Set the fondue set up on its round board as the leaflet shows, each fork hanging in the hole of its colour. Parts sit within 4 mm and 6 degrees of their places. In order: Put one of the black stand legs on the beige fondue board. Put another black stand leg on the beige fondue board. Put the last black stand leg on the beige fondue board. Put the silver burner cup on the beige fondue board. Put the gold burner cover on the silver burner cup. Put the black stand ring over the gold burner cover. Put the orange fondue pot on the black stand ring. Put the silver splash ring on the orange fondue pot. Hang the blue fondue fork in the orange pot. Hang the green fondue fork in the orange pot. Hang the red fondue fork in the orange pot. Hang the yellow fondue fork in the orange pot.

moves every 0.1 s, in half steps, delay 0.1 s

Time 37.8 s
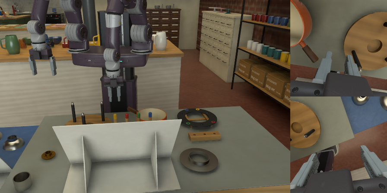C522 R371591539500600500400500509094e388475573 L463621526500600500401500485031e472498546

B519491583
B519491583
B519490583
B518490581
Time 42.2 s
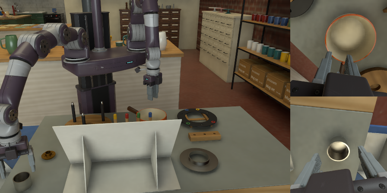C522 R385644419500600500407500464084e398540470 L510621532500600500436500423031e504497553

R502496504
R504494504
hold
hold
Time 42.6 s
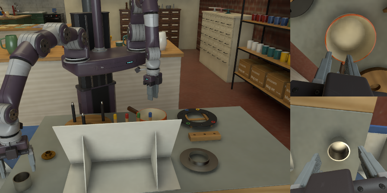C522 R385644419500600500407500464084e398540470 L510621532500600500436500423031e504497553

hold
R498512510
R498526516500502498500
R498536514
R500538506
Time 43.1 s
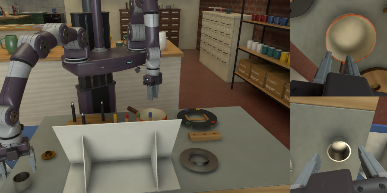C522 R385647420500600500406500465084e397541470 L510621532500600500436500423031e504497553

R500536502
R500530502
R500516502
hold
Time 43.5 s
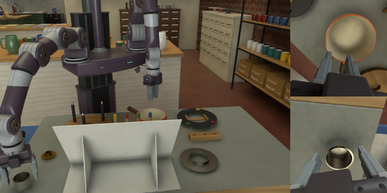C522 R385655421501600501406501465084e397549470 L510621532500600500436500423031e504497553

hold
R500496504500500500460
R500498504500500500460
R500498502498500500460
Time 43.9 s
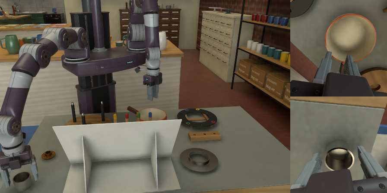C522 R385655421501600500406501465066e397550470 L510621532500600500436500423031e504497553

R500498502498500500460
R500498502500500500490
R500498502500500500490
R502498502500500500490
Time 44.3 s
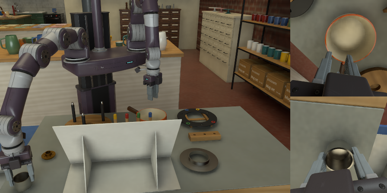C522 R385655421501600500406501465058e397550470 L510621532500600500436500423031e504497553

hold
hold
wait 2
R500472504
R500442504
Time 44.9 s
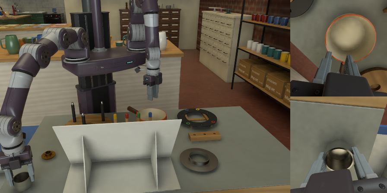C522 R385655421501600500406501465058e397550470 L510621532500600500436500423031e504497553

R500412502
R500394502
R500386502
R500388504
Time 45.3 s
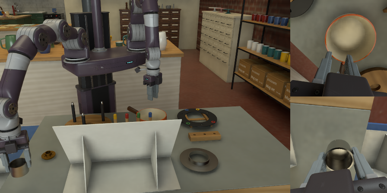C522 R385637421500600499406500465058e397534471 L510621532500600500436500423031e504497553

R500388504
R500392502
R500410502
R500434502
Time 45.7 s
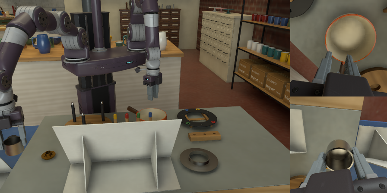C522 R385614421500600499406500465058e398517475 L510621532500600500436500423031e504497553

R500462502
hold
hold
hold
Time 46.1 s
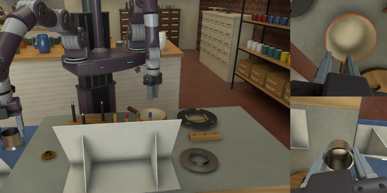C522 R385608421500600500406501465058e399512477 L510621532500600500436500423031e504497553

B500501500
B500508500
B499521499
B499536498
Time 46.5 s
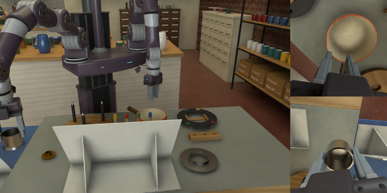C522 R386609422501600500406501465058e400512478 L511621533501600501436501423031e505497554

B499548497
B499556496
B498559496
B498558496
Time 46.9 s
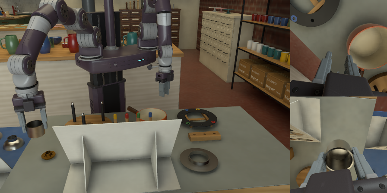C522 R400608434500600500406500466058e414511490 L525621544500600500436500424031e519497565

B498553497
B499544498
B499531498
B500515499
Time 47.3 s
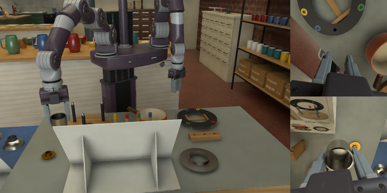C522 R417608450500600500406500467058e430512504 L544621559500600500435500424031e536497578

hold
hold
hold
hold
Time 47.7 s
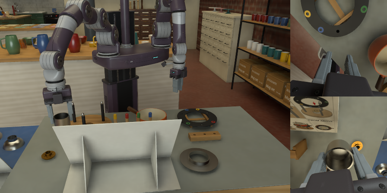C522 R418609450501600500406501467058e433512506 L545621559500600500435501424031e539497580

hold
hold
hold
hold
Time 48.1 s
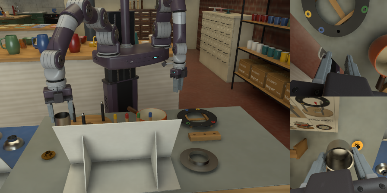C522 R418608451500600500406500467058e433512506 L545621560500600500435500424031e539497580

R500500528500502500500
R505500560500506500500
R509498586500510500500
R509500602500512500500
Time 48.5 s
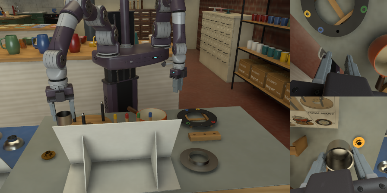C522 R419609458500600500405500470058e433508509 L545621559500600500435500424031e539497580

R507504610502512500500
R507506612502512500500
R507504610502512500500
R507504610502512500500
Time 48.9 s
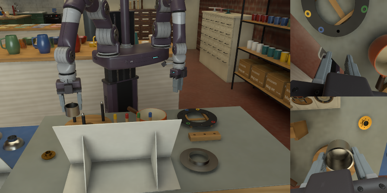C522 R421610480500600499402500478058e433497519 L545621560500600500435500424031e539497580

R507506610502512500500
R507510610502512500500
R507524604502510500500
R507544594502510502500
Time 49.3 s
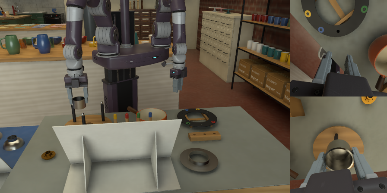C522 R422613503500600499401500487058e432491528 L545621560500600500435500424031e539498580

R505568576502508502500
R505584558500506500500
R505592546500504500500
R502592538500504500500
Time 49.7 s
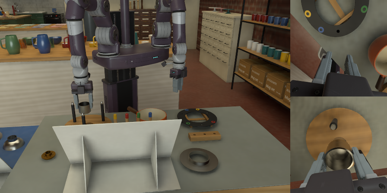C522 R424629518500600500400500492058e428499525 L545621560500600500435500424031e539498580

R502576526
R502556514
R502528506
hold
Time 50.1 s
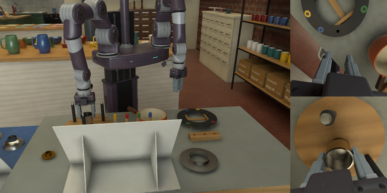C522 R424644522500600500400500493058e423516518 L545621559500600500435500424031e539497580

R500498502
hold
R500500504
R498510508
R496522512
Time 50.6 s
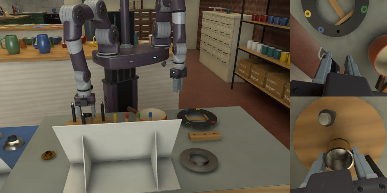C522 R424644522500600500400500493058e423517518 L545621560500600500435500424031e539498580

R498528510
R500528504
R502526502
R500522502
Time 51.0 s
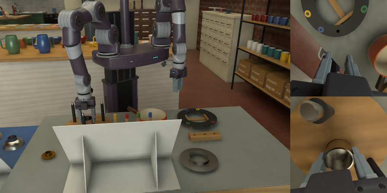C522 R423650523500600500400500493058e421524517 L545621559500600500435500424031e539498580

R500512502
hold
hold
R500502502500500502516
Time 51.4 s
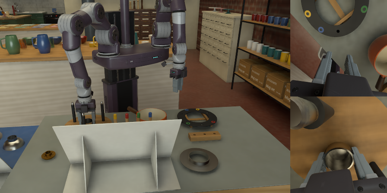C522 R423653523500600500400500493058e421527516 L545621560500600500435500424031e539498580

hold
hold
hold
hold
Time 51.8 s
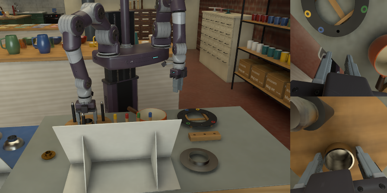C522 R423654523500600500400500493074e421527516 L545621559500600500435500424031e539498580

R502496504
hold
hold
hold
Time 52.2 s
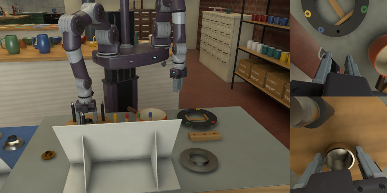C522 R424654523500600500400500493074e421527516 L545621559500600500435500424031e539498580

hold
hold
R500500502
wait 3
R500470502
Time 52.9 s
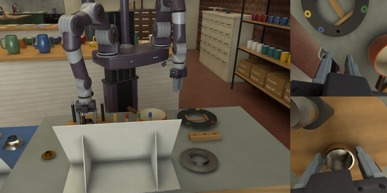C522 R423654523500600500400500493074e421527516 L545621560500600500435500424031e539498580

R496442500
R480430486
R460434466
R441460443e474462506 Le500500502
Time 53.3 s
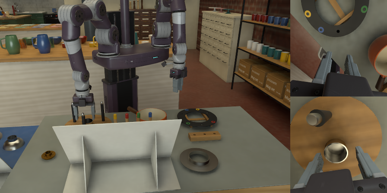C522 R420643521499600500400499493074e421517519 L545621560500600500435500424031e539498580

R429490427500498498500e468494492
R427504417e470516486
R433504411500498500476e480524484 Le500500500
R443504409
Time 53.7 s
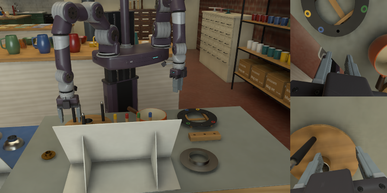C522 R406641505501600500400501492074e415514519 L545621559500600500435500424031e539498581

R451506405
R459506398
R465506396498498500500
R471508394
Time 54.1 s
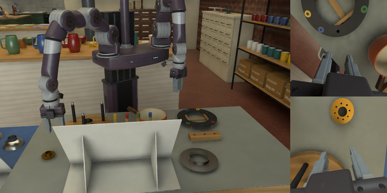C522 R395642484500600501400500491050e413522513 L545621560500600500435500424031e539498581

R479512398
R489526430
R496538464496498502500
R500528488
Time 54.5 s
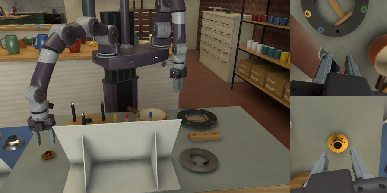C522 R391647466500600502400501491050e414536507 L545621559500600500435500424031e539498581

hold
hold
hold
R502514504
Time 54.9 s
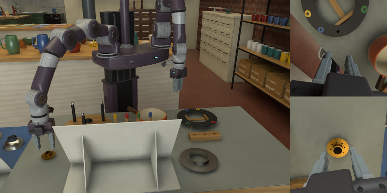C522 R391649465500600500400500490050e414540506 L545621560500600500435500424031e539498581

R504532506
R504538506
R502532502
R500518502
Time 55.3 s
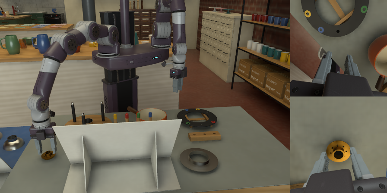C522 R392656466500600500400500490050e414545506 L545621559500600500435500424031e539498581

hold
hold
R502498504500500500460
R502498502500500500460
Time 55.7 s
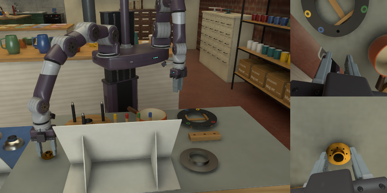C522 R391658466500600500400500490050e414548506 L545621560500600500435500424031e539498581

R500498502500500500462
hold
hold
hold
R502474506
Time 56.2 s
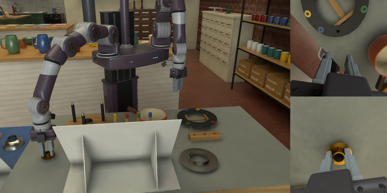C522 R391658466500600500400500490027e414548506 L545621559500600500435500424031e539498581

R502450516
R507440546500502500500
R513446578
R519456594
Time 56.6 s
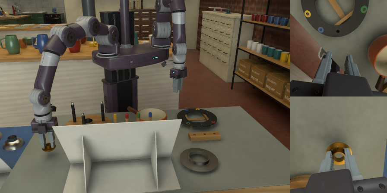C522 R392649472499600499400499491027e414537507 L545621559500600500435500424031e539498581

R525466600502502498500
R533472600
R541474598502502500500
R549476595
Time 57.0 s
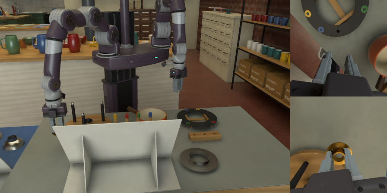C522 R398642492500600499400500492027e413522514 L545621560500600500435500424031e539498581

R555478591502502500500
R561478587
R565478583502502500500
R571480579
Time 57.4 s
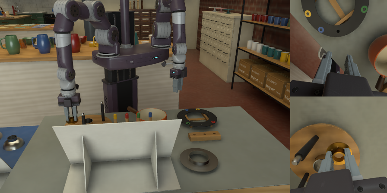C522 R411638510500600499400499493027e417512520 L545621560500600500435500424031e539498581

R571488569502502500500
R551508547
R528526526
R510522512
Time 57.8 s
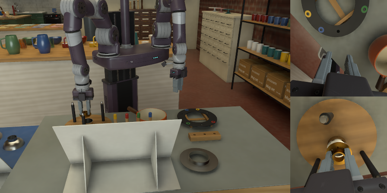C522 R423638522499600500400499495027e424510521 L545621560500600500435500424031e539498581

R502508504
hold
hold
hold
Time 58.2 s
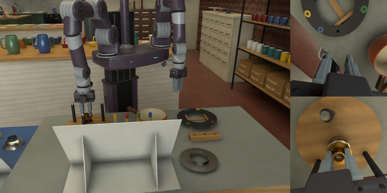C522 R424640522500600500400500494027e423513520 L545621559500600500435500424031e539498581

hold
R498514504
R498528506
R500532506
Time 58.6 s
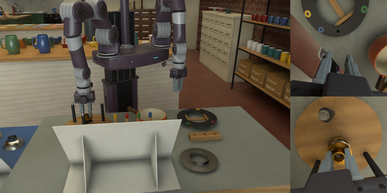C522 R424642523500600500400500494027e423514519 L545621560500600500435500424031e539498581

R500526504
R500514502
hold
hold
